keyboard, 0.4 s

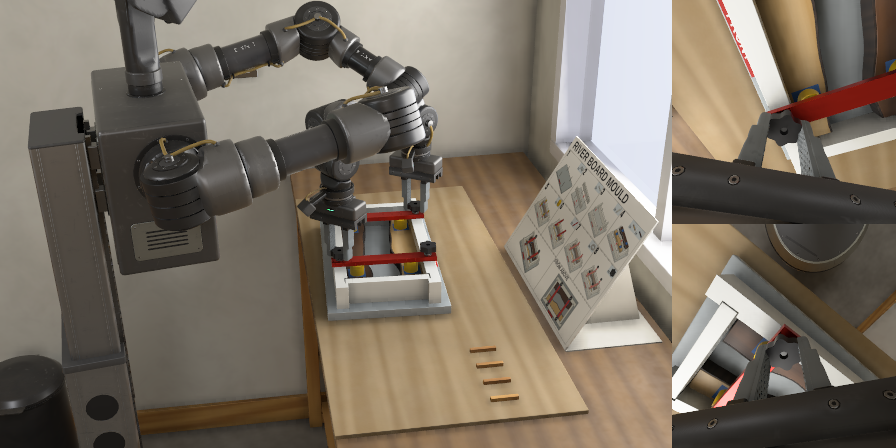R -26 915 1672, 0 100 0, -83 0 55, 30. L 147 914 1882, 0 100 0, -87 0 49, 30. Base. Camera 1904, -2 45 89, 100 4 0

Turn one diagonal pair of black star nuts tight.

R> d1 w1 z10 L> z12
